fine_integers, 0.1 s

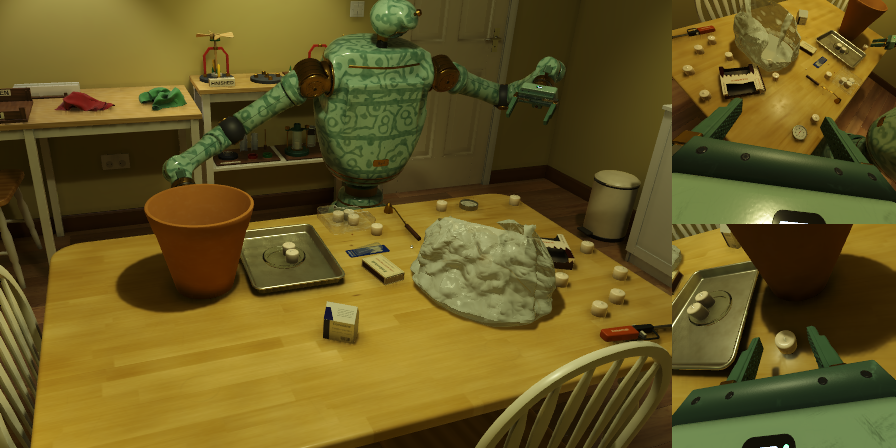R 397 -668 63, 84 13 -53, 16 -99 0, 62. L 408 380 320, 46 -67 -58, -82 -58 1, 110. Base. Camera 1925 -863 810, -84 33 -43, 35 94 4
39676,-66823,6292,-26788,-2113,-14781,6231,40757,38036,32009,21939,-11299,11196,11000,0,0,0

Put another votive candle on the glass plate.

39831,-66856,5916,-26828,-2100,-14769,6231,40757,38054,32001,21939,-11298,11194,11000,-2,13,1
